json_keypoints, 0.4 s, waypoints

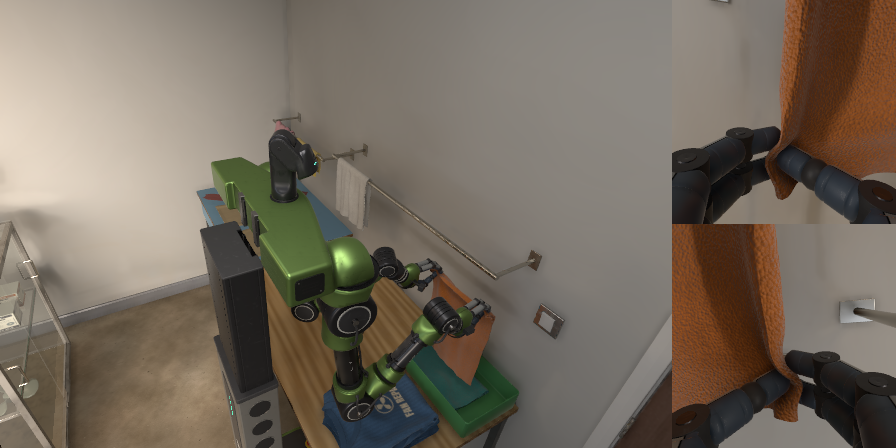R 570 -242 478, 98 11 -14, 14 0 99, 0, tips 0 -5 140, 12 9 145, -12 9 145. L 570 -29 474, 98 -11 -14, -14 0 -99, 0, tips 0 4 139, 12 -10 144, -12 -9 144. Base. Camera -270 -794 1349, 41 73 -54, 88 -48 3
{"right": {"points": [452.0, -254.6, 494.5, 568.8, -241.8, 468.1, 571.5, -241.8, 487.9], "thumb": [0.0, -4.7, 140.2], "index": [11.5, 9.1, 144.9], "middle": [-11.5, 8.9, 144.9]}, "left": {"points": [451.7, -15.5, 490.6, 568.3, -29.1, 463.9, 571.2, -29.1, 483.7], "thumb": [0.0, 3.8, 139.1], "index": [11.5, -9.8, 144.2], "middle": [-11.5, -9.4, 144.3]}, "base": [0.0, 0.0, 0.000]}

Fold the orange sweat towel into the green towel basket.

{"right": {"points": [452.1, -254.7, 493.8, 568.8, -241.7, 467.3, 571.6, -241.8, 487.1], "thumb": [0.0, 16.5, 127.3], "index": [11.5, -12.1, 133.3], "middle": [-11.5, -12.1, 133.3]}, "left": {"points": [451.6, -15.5, 490.7, 568.2, -28.9, 464.0, 571.0, -29.0, 483.8], "thumb": [0.0, -14.8, 127.6], "index": [11.5, 10.2, 133.9], "middle": [-11.5, 10.4, 134.0]}, "base": [0.2, -0.6, 0.000]}
